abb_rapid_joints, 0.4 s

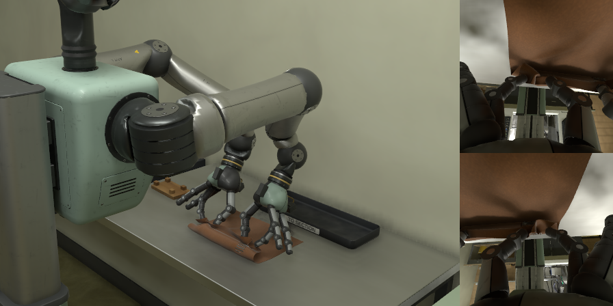R joints 98 4 -132 72 -70 53 -119, 456 -88 41, -59 0 -81, 0 -100 0, 29, tips 0 -24 145, 23 102 129, 0 23 146, -23 103 129. L joints 97 8 -128 75 -66 50 -109, 456 71 38, -57 -8 -82, 13 -99 1, 30, tips 0 25 145, 23 -103 129, 0 -23 146, -23 -102 129. Torso joints 728. Base. Camera -534 -1041 759, 65 68 -34, 73 -69 1
T_ROB_R: MoveAbsJ [98.5,4.4,-132.0,72.2,-69.9,52.8,-119.5], vmax, fine, tool0;
T_ROB_R: g_MoveTo 29.4;
T_ROB_R: Set_thumb [0.0,-24.3,144.9];
T_ROB_R: Set_index [23.0,102.4,128.8];
T_ROB_R: Set_middle [0.0,22.8,146.5];
T_ROB_R: Set_ring [-23.0,102.6,129.1];
T_ROB_L: MoveAbsJ [97.4,7.8,-128.2,74.7,-66.3,50.0,-109.3], vmax, fine, tool0;
T_ROB_L: g_MoveTo 30.3;
T_ROB_L: Set_thumb [0.0,24.8,144.8];
T_ROB_L: Set_index [23.0,-103.0,128.9];
T_ROB_L: Set_middle [0.0,-23.2,146.4];
T_ROB_L: Set_ring [-23.0,-102.1,129.3];
Set_torso [727.9];
Set_base [0.0,0.0,0.0];

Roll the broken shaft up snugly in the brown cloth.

T_ROB_R: MoveAbsJ [101.6,9.6,-127.7,79.8,-67.5,42.5,-114.1], vmax, fine, tool0;
T_ROB_R: g_MoveTo 30.2;
T_ROB_R: Set_thumb [0.0,-24.8,145.0];
T_ROB_R: Set_index [23.0,102.5,128.9];
T_ROB_R: Set_middle [0.0,23.2,146.6];
T_ROB_R: Set_ring [-23.0,102.9,128.8];
T_ROB_L: MoveAbsJ [101.0,11.9,-125.0,82.2,-64.9,40.3,-104.4], vmax, fine, tool0;
T_ROB_L: Set_thumb [0.0,24.6,144.6];
T_ROB_L: Set_index [23.0,-103.0,129.0];
T_ROB_L: Set_middle [0.0,-23.6,146.4];
T_ROB_L: Set_ring [-23.0,-101.6,129.6];
Set_base [0.0,-0.1,0.0];
